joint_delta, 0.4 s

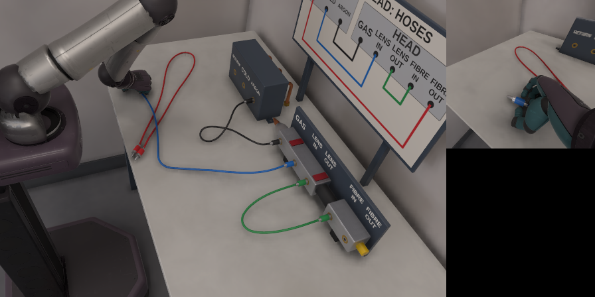R joints -6 64 38 126 13 -47 -5, 356 335 -1, -11 46 -88, 97 24 0, 14, tips 17 26 106, 17 68 108, 6 43 74, -10 40 66, -21 39 60. Torso joints 746. Base. Camera 190 -749 874, 31 60 -74, 93 -36 9

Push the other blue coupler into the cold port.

R498504499497499499500492t500505500i500495500m500500500r500500500l500500500 B500500500
